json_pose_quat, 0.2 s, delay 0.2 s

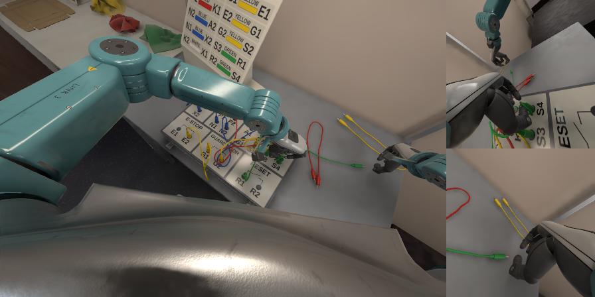R 375 -484 875, 0 0 -100, 84 -55 0, 9, tips 18 30 106, 18 64 108, 7 43 74. L 335 -153 913, 0 -2 -100, -6 100 -2, 8, tips 17 -31 107, 18 -64 108, 6 -44 72. Base. Camera 125 9 1354, 44 6 -90, 14 -99 0
{"right": {"position": [0.375, -0.484, 0.875], "rotation": [0.000, -0.880, -0.475, 0.000], "gripper": 0.009, "thumb": [0.018, 0.030, 0.106], "index": [0.018, 0.064, 0.108], "middle": [0.007, 0.043, 0.074]}, "left": {"position": [0.335, -0.153, 0.913], "rotation": [0.001, 0.029, -1.000, 0.011], "gripper": 0.008, "thumb": [0.017, -0.031, 0.107], "index": [0.018, -0.064, 0.108], "middle": [0.006, -0.044, 0.072]}, "base": [0.000, 0.000, 0.000]}

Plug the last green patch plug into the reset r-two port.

{"right": {"position": [0.382, -0.484, 0.870], "rotation": [-0.001, -0.804, -0.594, -0.003], "index": [0.017, 0.064, 0.108], "middle": [0.007, 0.044, 0.074]}, "left": {"position": [0.335, -0.152, 0.965], "gripper": 0.013, "thumb": [0.017, -0.028, 0.106], "index": [0.017, -0.066, 0.108], "middle": [0.006, -0.044, 0.074]}}
